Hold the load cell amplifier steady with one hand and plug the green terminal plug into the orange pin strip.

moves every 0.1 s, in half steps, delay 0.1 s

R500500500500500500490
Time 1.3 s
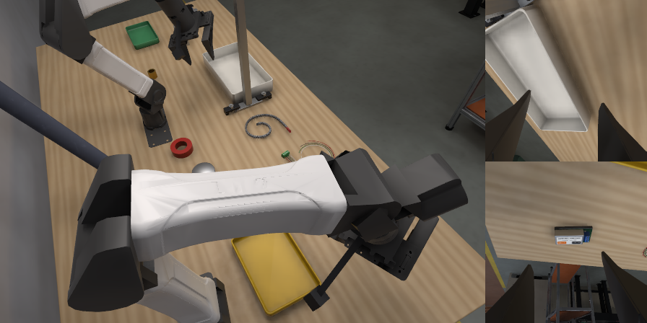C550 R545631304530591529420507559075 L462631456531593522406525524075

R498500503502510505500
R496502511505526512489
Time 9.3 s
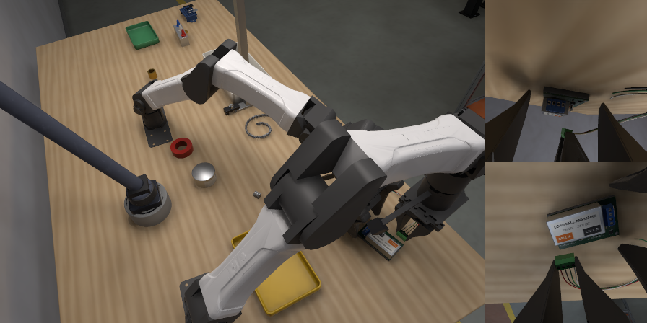C550 R570649320501600500437500577019 L556656329547567443578498562075

hold
hold
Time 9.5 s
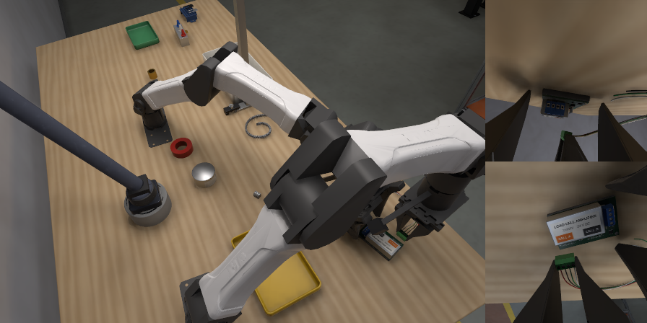C550 R570649320501600500437500577019 L557656329547567443578498562075

L497502498500500500495
R497504501499498502500 L495500497500502500483
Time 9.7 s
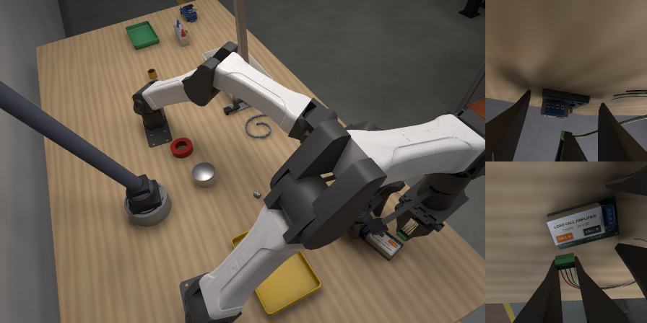C550 R570649320501600500437500577019 L557656329547567443579498562074

R496508502497494505500 L494500499
R496514500495490509500 L495498497500500500460
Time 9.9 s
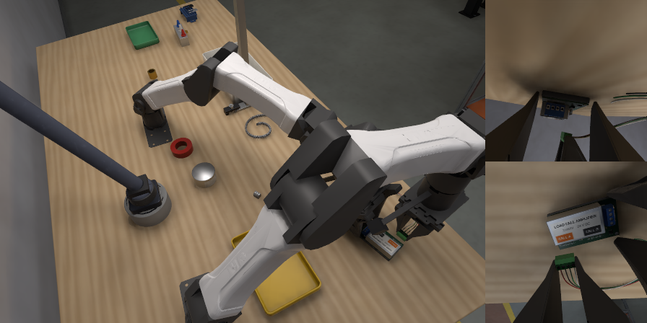C550 R570649321500600500436500577019 L557656329547567442579498562058

R496518502494488510500 L496496495500500500460
R495520504493488508500 L496500500500500500490
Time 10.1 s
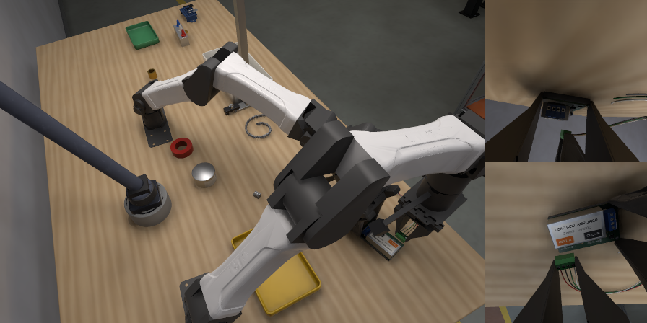C550 R569650320497600498434499575019 L557657329547567443579498562049

R497518505495492504500 L486520504503502506490
R500514504 L477542508507502513490
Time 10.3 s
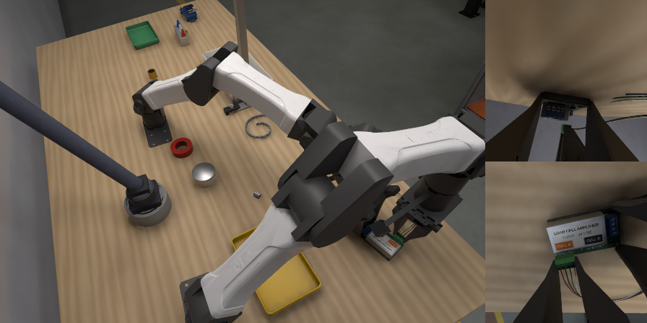C550 R569652321495600496431499572019 L557657329547567443578498562049

R502512501 L474544509508500514500
hold
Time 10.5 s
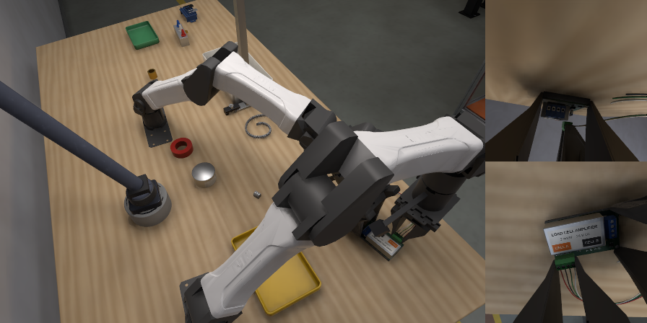C550 R569653321495600496431499572019 L557657329547567443578498562049

hold
hold
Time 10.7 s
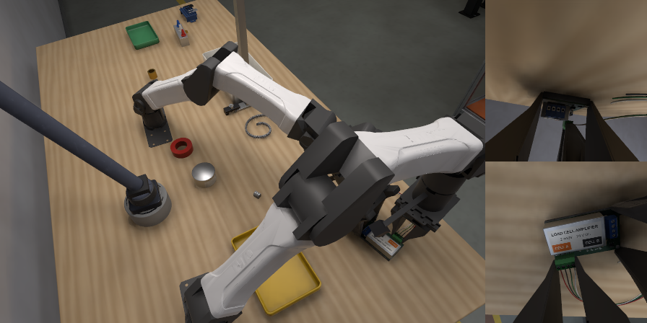C550 R569653321495600496431499572019 L556657329547567443578498562049

R501506498499494502500 L477544512
R502508497499488502500
R502510497
